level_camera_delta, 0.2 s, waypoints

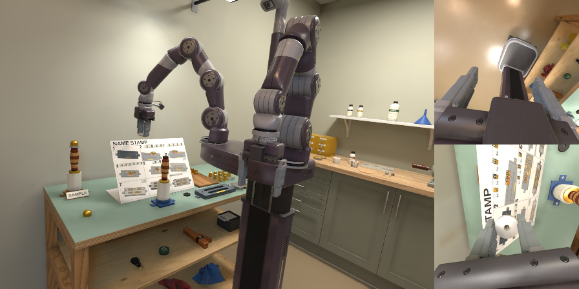R -347 192 1199, -7 98 17, 82 16 -56, 36. L 134 216 630, 1 100 0, -82 1 58, 94. Base. Camera 1363, 2 18 98, 100 -10 0

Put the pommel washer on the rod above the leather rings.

R535511455497496494490 L500500500500500500500 B500500500
